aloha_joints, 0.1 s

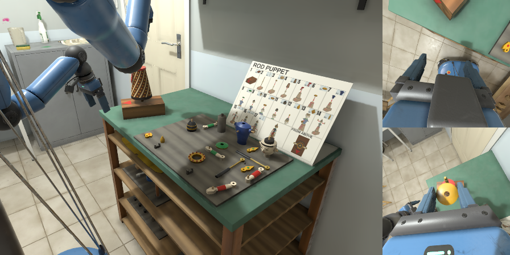R joints -30 50 85 16 -101 161, 631 172 380, 33 50 -80, 84 -54 0, 53. L joints 4 -7 126 3 -105 -9, 425 232 107, 25 -3 -97, -9 -100 0, 94. Torso joints 673. Base. Camera -197 -653 520, 74 50 -45, 56 -83 0
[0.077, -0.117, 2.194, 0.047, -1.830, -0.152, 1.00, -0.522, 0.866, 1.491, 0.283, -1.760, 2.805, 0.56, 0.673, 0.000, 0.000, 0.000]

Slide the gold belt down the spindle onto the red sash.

[0.078, -0.116, 2.193, 0.047, -1.829, -0.153, 1.00, -0.526, 0.878, 1.465, 0.280, -1.745, 2.803, 0.45, 0.673, 0.000, 0.000, 0.000]
